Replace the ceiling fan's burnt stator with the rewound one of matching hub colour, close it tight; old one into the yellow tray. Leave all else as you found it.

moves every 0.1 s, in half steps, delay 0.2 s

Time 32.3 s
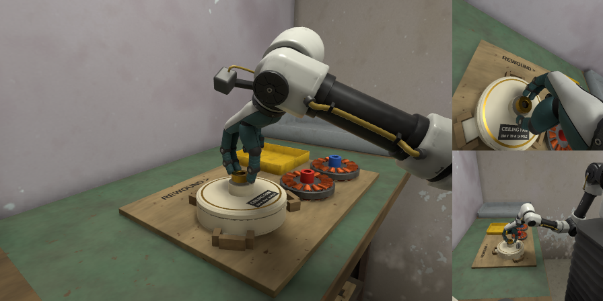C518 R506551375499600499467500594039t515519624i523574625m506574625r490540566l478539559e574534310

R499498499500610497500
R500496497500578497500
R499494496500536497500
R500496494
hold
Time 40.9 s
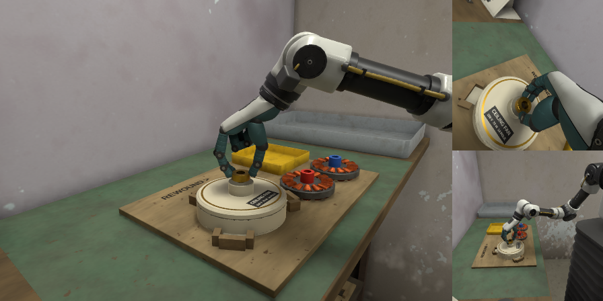C518 R506551376501600501400501510026t513528624i524569625m506568626r490543556l478542551e602516343

R500494492497402500500t508525491i498487496m500486494
R500494492497400500500t508523492i499488496m500488495
R500494492497394500500t508521493i499490497m500490496
R502494493497390500500t507521494i499491498m500491497
R502498493497414500500t502517494i499492498m500492497r499500500
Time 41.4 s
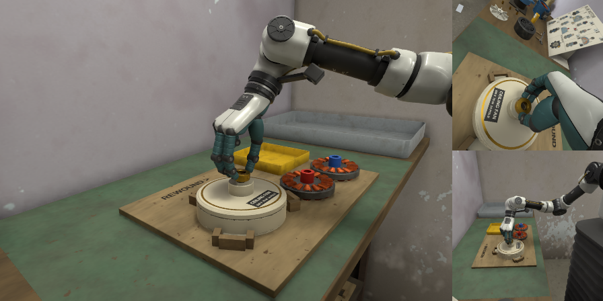C518 R506550376500600501430501428020t515530623i523566624m506565624r490543556l478542551e586512351

R502500493497456497500t502518494
R503502494497488497500t501516495i500497499m500494497
Rt501513496i500499499m500496498
Rt501510497i500500501
R502498496500504497500t501506499i500502501m500498500
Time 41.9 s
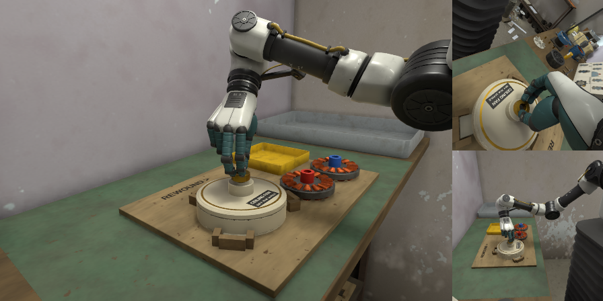C518 R506549376499600500463500407018t515530623i523562623m506564624r490543556l478542551e572512350

R499486496500512497500t501505499
R491474502499524499500t501504499i500503500m500499499
R469472517500536500500t501502500m500501500
R445478531500546500500t500495502i501502501m501503501r500497510l501498509
R424490542500556500500t499494502
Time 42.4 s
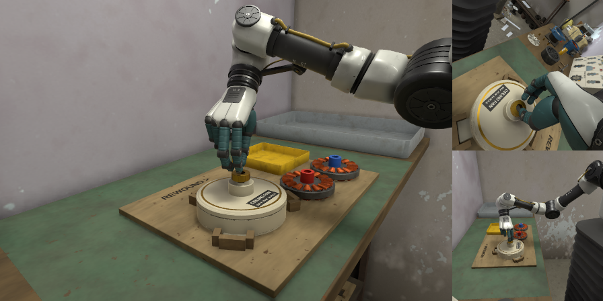C518 R503546377500600500450500414015t516534622i523564624m506563624r490543556l478542551e573511352

R414496548501562499500m500501501l501498507
R410500550501564499500l500500502
R413506550500564500500
R420522546501564501500
R430544539503564500500
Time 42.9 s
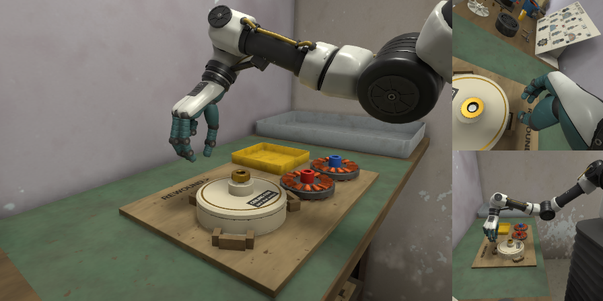C518 R481546389500600499412500452023t515528624i524566625m506566625r490540566l479539560e556508349

R451568526503562500500
R472580514503558500500
R490576504503550500500
R497558500503538500500
R503538497503524500500
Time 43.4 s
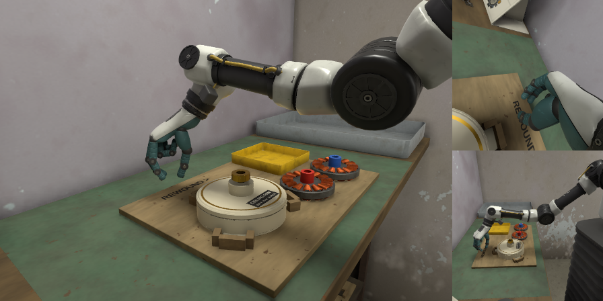C518 R469563396500600499400500502023t515528624i524566625m506566625r490540566l479539560e548512341

R502524496501514499500
R503512497501508499500
hold
hold
hold
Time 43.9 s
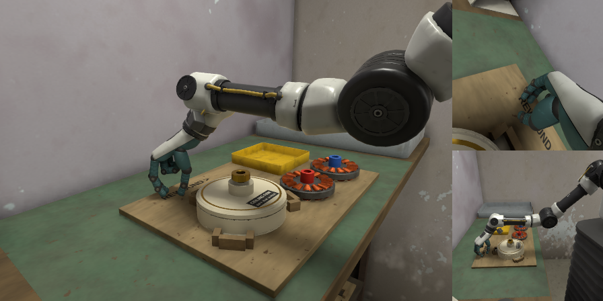C518 R469569396500600500401500516023t515528624i524566625m506566625r490540566l479539560e549514338

R500492497t500499500i500501500m500501500
R500474497500506500500t500490500i500510500m500510500
R502448496500518500500
R507422493500540500500
R516410488500560500500
R532414479500572500500
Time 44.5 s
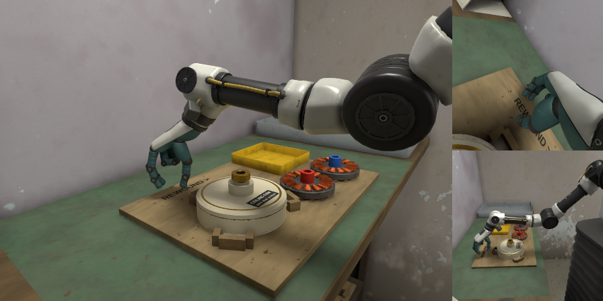C518 R470560396500600500404500529041t515519625i524575625m506575625r490540566l479539560e551517336

R547428471500576500500
R560452465500578500500
R568470459500580500500
R573488455499578499500
R577496454500578497500
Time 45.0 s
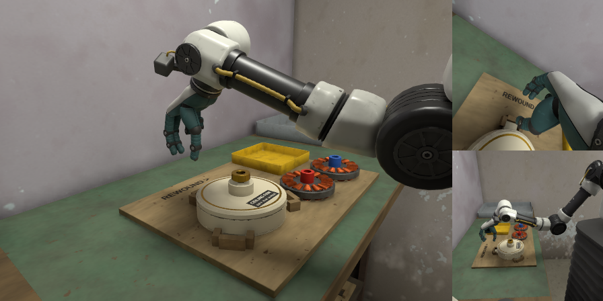C518 R482544389499600500444499583042t515518624i524576625m506576625r490540566l479539560e556525324

R583500451500576497500
R583500451499568499500
R570500458499550499500
R550502468497530497500
R525502483499514496500
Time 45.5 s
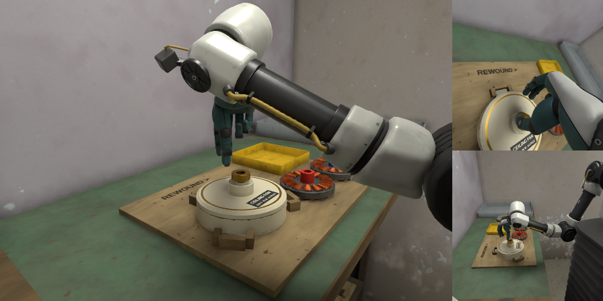C518 R502544378499600501502499600042t515518624i524576625m506576625r490540566l479539560e561531311

R507500493500504497500
R500498497
hold
hold
R502504496
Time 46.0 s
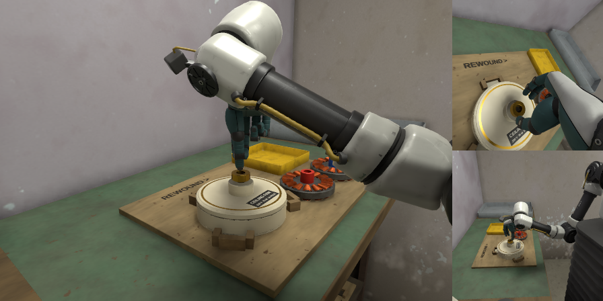C518 R505544376500600500508500600042t515518624i524576625m506576625r490540566l479539560e562532309

R503510494
R502520496
R500524497
R500524497
R500520497
R500510497
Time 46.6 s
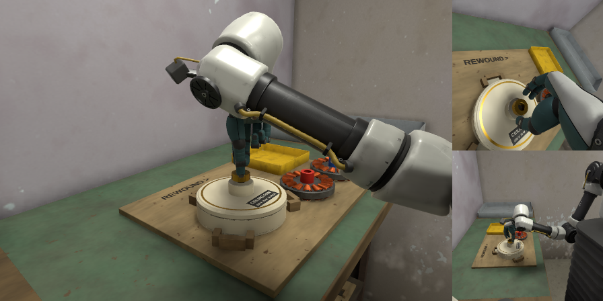C518 R506549376500600500508500600042t515518624i524576625m506576625r490540566l479539560e564533308

R500502497
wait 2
Rt500506500i500495500m500495500
hold
Rt500506500i500495500m500495500
Rt500505500i500495500m500495500
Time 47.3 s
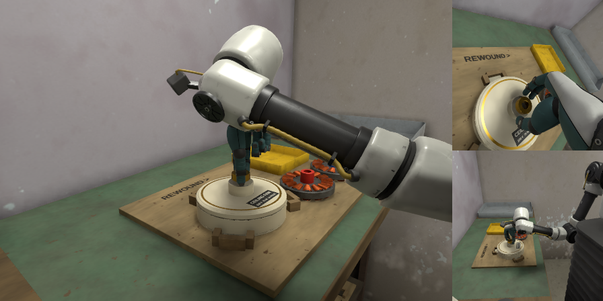C518 R506552376500600500508500600038t515521625i524573625m506573625r490540566l479539560e565533307

Rt500504500i500495500m500495500
Rt502518495i499491498m500492497r500501499l500500499
Rt504536485i497483494m500484493r500500497l500500497
Rt505543479i497479492m499481490l501500497
R499496499500488500500t504537483i497481493m499483492r500500497
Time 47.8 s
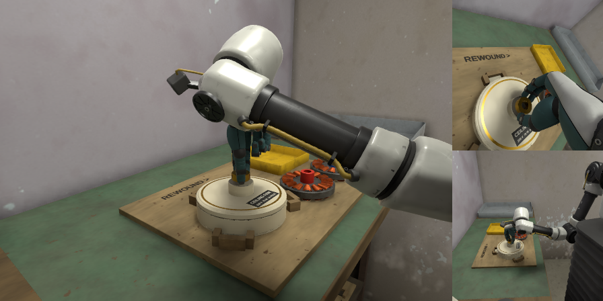C518 R506552376500600500508500600027t515526624i524568625m506568625r490540565l478539559e565533307

R499496499500466500500t504536484i498479493m499482492r500500497l501501498
R501496499500442500500t504533486i498481494m500484493l501501498
R501494499500424500500t504528489i498484495m501486495r500500497l500500498
R501494499500412500500t503524492i497487497m501489496r500501497l500500498
R500494497501408501500t503520494i498489497m500491497l500500498
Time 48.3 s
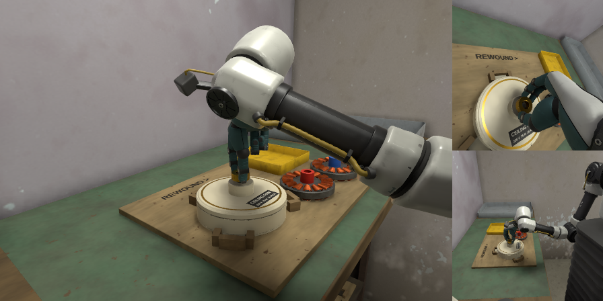C518 R506552376500600500478500598025t514528624i525568625m505567625r490540561l479540555e575534311

R500494497500406503500t502517495i498490498m500492497r500501497l500501498
R500494497499408501500t502515496i499491498m500493498r500501498l500501498
R499494499500406500500t501514496
R497494497500406500500t502519494i499489497m500491497r500501499l500501499
R497494497499426501500t502524492i498487496m500489496r500501499
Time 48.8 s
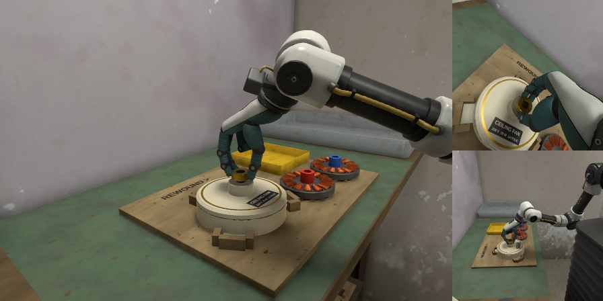C518 R506551376500600500413500550027t515527624i524569625m506568625r490541557l478541552e598523334

R499494499499464501500t503527491i498485496m500487495
R499496499499490501500t503529490i497484496m499486495r500501499
hold
Rt503528490
R500494500t503524492i498487496m500489496
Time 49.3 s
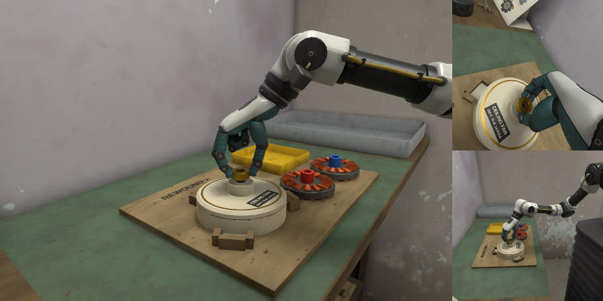C518 R506551376500600500400500510026t515527624i524568626m506567625r490542556l478542551e602516344

R497482500t502521494i499489497m501491497
R491470502t502519495i499490497m501492497
R471470516t502517495
R446478530t502516496i499491498m500493498
R421490544500502500500t502516496i499492498m500494498
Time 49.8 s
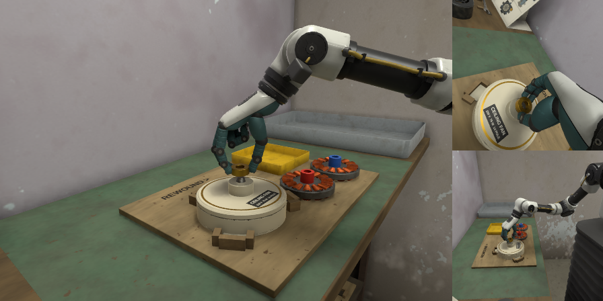C518 R505547377500600500401500510026t515526624i524568625m506567625r490543556l478542551e599515345

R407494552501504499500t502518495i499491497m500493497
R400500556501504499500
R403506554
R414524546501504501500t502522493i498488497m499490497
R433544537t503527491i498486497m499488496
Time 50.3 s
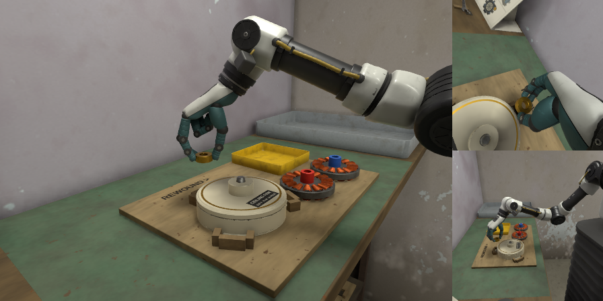C518 R483546389500600499401500512026t515526624i524568625m507567625r490543556l478542551e564518342

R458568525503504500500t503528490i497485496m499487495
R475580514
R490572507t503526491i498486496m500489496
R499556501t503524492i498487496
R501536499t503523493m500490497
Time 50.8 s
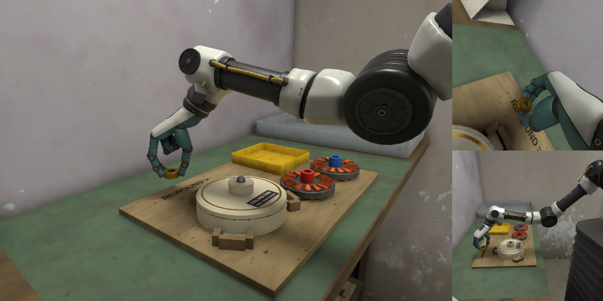C518 R469562397500600499401501514026t515527624i524568625m505567625r490543556l478542551e549514339

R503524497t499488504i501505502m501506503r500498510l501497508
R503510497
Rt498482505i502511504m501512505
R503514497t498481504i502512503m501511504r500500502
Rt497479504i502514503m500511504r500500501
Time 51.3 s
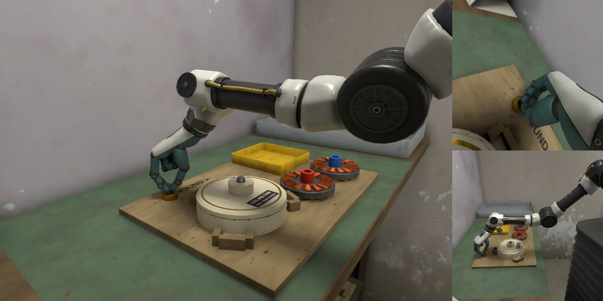C518 R469567397499600501401499515001t517542621i523557623m506560623r490540564l479539558e548513339

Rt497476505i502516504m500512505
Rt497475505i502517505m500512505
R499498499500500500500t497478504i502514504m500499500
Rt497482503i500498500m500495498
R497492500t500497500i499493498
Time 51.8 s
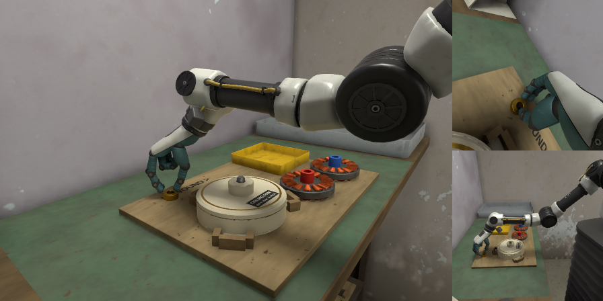C518 R469568397500600501401499515034t515523625i525572627m506572628r490540566l479539559e548513339

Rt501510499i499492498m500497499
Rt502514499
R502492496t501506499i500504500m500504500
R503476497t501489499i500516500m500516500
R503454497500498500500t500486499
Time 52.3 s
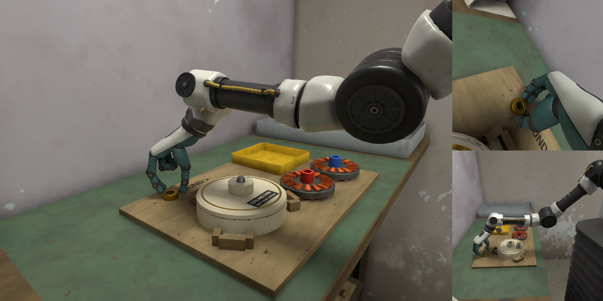C518 R468567397499600501401498515028t515524625i524567626m506567626r490540566l479539559e548513338

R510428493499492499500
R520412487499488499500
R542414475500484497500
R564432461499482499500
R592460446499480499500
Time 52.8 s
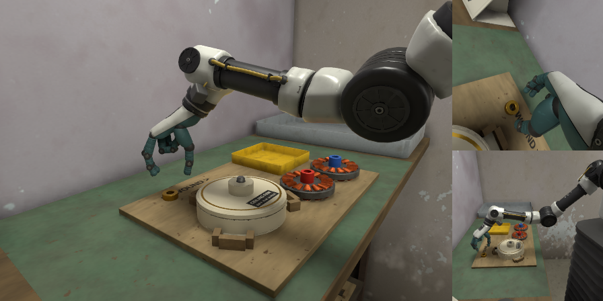C518 R471552396499600501400499509056t515511624i524583626m506582626r490540566l479539559e554514342

R611480437499478499500
R615496433499478499500
R605502437497480500500
R579510447497486500500
R553516463497492500500
